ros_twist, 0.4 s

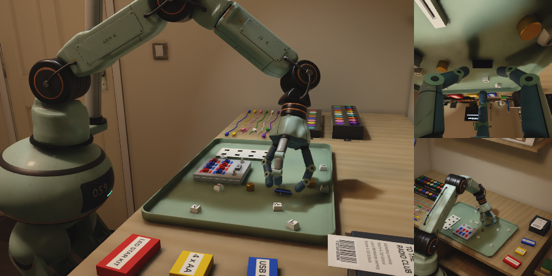R 559 -30 41, -8 -54 -84, 79 -54 27, 58, tips 0 -37 147, 32 19 147, -32 19 147. Base. Camera 644 -768 352, -32 91 -27, 95 32 -4

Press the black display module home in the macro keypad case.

twist: {linear: {x: 0.003, y: 0.004, z: -0.003}, angular: {x: -0.20, y: 0.01, z: 0.00}}
gripper: {position: 0.058}
thumb: {thumb_x: 0.000, thumb_y: 0.000, thumb_z: 0.000}
index: {index_x: 0.000, index_y: 0.000, index_z: 0.000}
middle: {middle_x: 0.000, middle_y: 0.000, middle_z: 0.000}
cmd_vel: {linear: {x: 0.000, y: 0.000}, angular: {z: 0.000}}
